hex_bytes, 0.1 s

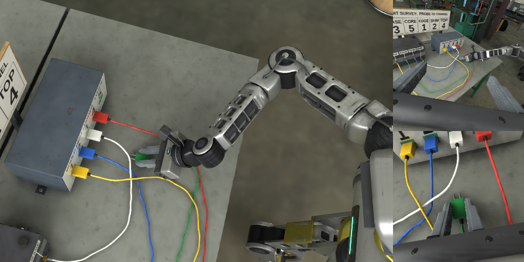R -16 1087 405, -74 66 14, 19 0 98, 24. L 177 735 -93, -45 33 83, 88 -1 48, 110. Camera 1108, 10 91 41, 99 -11 0

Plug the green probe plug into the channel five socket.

85C843773800800800FFF800800800800800800000
